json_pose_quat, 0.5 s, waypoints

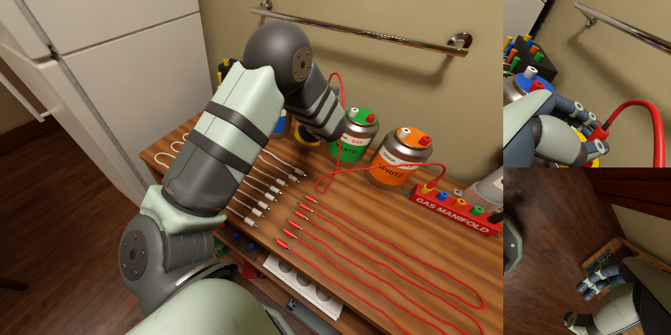R 108 -430 253, -48 69 -53, -21 -68 -70, 26, tips 13 20 104, 20 58 105, 5 59 105, -8 34 56. L 650 384 240, 100 0 -7, 1 -100 6, 10, tips 13 -25 105, 20 -48 106, 5 -47 105, -8 -36 47. Base. Head 52 50. Camera 102 60 583, 40 50 -77, 78 -62 0
{"right": {"position": [0.108, -0.430, 0.253], "rotation": [0.398, -0.875, -0.005, 0.274], "gripper": 0.026, "thumb": [0.013, 0.020, 0.104], "index": [0.020, 0.058, 0.105], "middle": [0.005, 0.059, 0.105], "ring": [-0.008, 0.034, 0.056]}, "left": {"position": [0.650, 0.384, 0.240], "rotation": [0.020, 0.731, 0.022, 0.681], "gripper": 0.010, "thumb": [0.013, -0.025, 0.105], "index": [0.020, -0.048, 0.106], "middle": [0.005, -0.047, 0.105], "ring": [-0.008, -0.036, 0.047]}, "base": [0.000, 0.000, 0.000], "head": [0.900, 0.873]}

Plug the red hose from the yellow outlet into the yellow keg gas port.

{"right": {"rotation": [0.395, -0.876, -0.003, 0.276], "middle": [0.005, 0.059, 0.106], "ring": [-0.008, 0.034, 0.055]}, "left": {"position": [0.662, 0.384, 0.240], "rotation": [0.022, 0.732, 0.022, 0.680], "gripper": 0.000, "thumb": [0.017, -0.050, 0.096], "index": [0.018, -0.036, 0.100], "middle": [0.005, -0.036, 0.099], "ring": [-0.008, -0.035, 0.047]}, "base": [0.000, -0.001, 0.000]}
